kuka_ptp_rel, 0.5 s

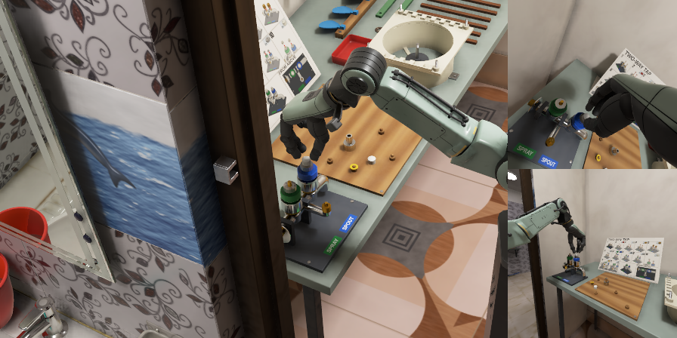R joints -79 5 120 -8 -88 10, 183 486 177, 0 0 -100, 40 92 0, 16, tips 19 40 148, 30 74 150, 8 74 150, -13 49 79. Torso joints 789. Camera -1084 283 1347, 71 18 -68, 15 -98 -10

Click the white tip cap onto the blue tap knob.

PTP_REL {A1 -0.08, A2 -1.15, A3 -1.51, A4 -0.07, A5 2.64, A6 0.42}
GRIP(19.0)
